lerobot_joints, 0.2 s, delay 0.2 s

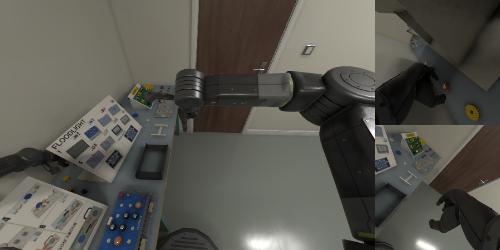R joints 106 14 -92 104 -112 86 -92, 448 44 321, 0 0 -100, 100 6 0, 27, tips 15 17 124, 15 76 126, 7 43 74, -10 41 66, -21 39 60. L joints 53 82 -87 66 125 -18 -64, 411 670 41, 9 33 -94, -96 29 1, 27, tips 15 -18 125, 15 -76 126, 6 -44 74, -10 -40 66, -21 -39 59. Torso joints 372. Base. Head 4 42. Camera 76 10 651, 74 5 -67, 7 -100 0
{"right_j1.pos": 105.9, "right_j2.pos": 13.8, "right_j3.pos": -91.7, "right_j4.pos": 103.8, "right_j5.pos": -111.6, "right_j6.pos": 86.4, "right_j7.pos": -91.9, "right_grip.pos": 29, "right_thumb_x.pos": 15.0, "right_thumb_y.pos": 17.3, "right_thumb_z.pos": 124.3, "right_index_x.pos": 14.6, "right_index_y.pos": 76.0, "right_index_z.pos": 125.8, "right_middle_x.pos": 6.6, "right_middle_y.pos": 43.4, "right_middle_z.pos": 73.8, "right_ring_x.pos": -9.7, "right_ring_y.pos": 40.8, "right_ring_z.pos": 66.2, "right_little_x.pos": -21.0, "right_little_y.pos": 39.3, "right_little_z.pos": 59.6, "left_j1.pos": 53.0, "left_j2.pos": 82.3, "left_j3.pos": -87.4, "left_j4.pos": 66.3, "left_j5.pos": 125.4, "left_j6.pos": -18.1, "left_j7.pos": -64.2, "left_grip.pos": 28, "left_thumb_x.pos": 15.4, "left_thumb_y.pos": -17.8, "left_thumb_z.pos": 124.5, "left_index_x.pos": 15.5, "left_index_y.pos": -75.7, "left_index_z.pos": 125.7, "left_middle_x.pos": 6.4, "left_middle_y.pos": -43.6, "left_middle_z.pos": 74.4, "left_ring_x.pos": -10.0, "left_ring_y.pos": -40.1, "left_ring_z.pos": 65.8, "left_little_x.pos": -21.1, "left_little_y.pos": -38.8, "left_little_z.pos": 59.4, "t1.pos": 371.8, "forward.pos": 0.0, "left.pos": 0.0, "turn_left.pos": 0.0, "pan.pos": 4.1, "tilt.pos": 41.9}

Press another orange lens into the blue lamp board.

{"right_j1.pos": 105.9, "right_j2.pos": 13.8, "right_j3.pos": -91.7, "right_j4.pos": 103.8, "right_j5.pos": -111.6, "right_j6.pos": 86.4, "right_j7.pos": -91.9, "right_grip.pos": 29, "right_thumb_x.pos": 15.0, "right_thumb_y.pos": 17.3, "right_thumb_z.pos": 124.3, "right_index_x.pos": 14.6, "right_index_y.pos": 76.1, "right_index_z.pos": 125.9, "right_middle_x.pos": 6.5, "right_middle_y.pos": 43.6, "right_middle_z.pos": 73.6, "right_ring_x.pos": -9.8, "right_ring_y.pos": 40.8, "right_ring_z.pos": 65.7, "right_little_x.pos": -20.7, "right_little_y.pos": 39.3, "right_little_z.pos": 59.5, "left_j1.pos": 51.2, "left_j2.pos": 81.1, "left_j3.pos": -86.4, "left_j4.pos": 64.5, "left_j5.pos": 128.3, "left_j6.pos": -17.8, "left_j7.pos": -67.3, "left_grip.pos": 20, "left_thumb_x.pos": 15.4, "left_thumb_y.pos": -22.8, "left_thumb_z.pos": 124.5, "left_index_x.pos": 15.5, "left_index_y.pos": -69.7, "left_index_z.pos": 125.7, "left_middle_x.pos": 5.7, "left_middle_y.pos": -43.6, "left_middle_z.pos": 74.3, "left_ring_x.pos": -10.1, "left_ring_y.pos": -40.0, "left_ring_z.pos": 65.8, "left_little_x.pos": -20.7, "left_little_y.pos": -38.9, "left_little_z.pos": 59.4, "t1.pos": 371.8, "forward.pos": -0.2, "left.pos": -0.2, "turn_left.pos": 0.0, "pan.pos": 4.1, "tilt.pos": 41.9}
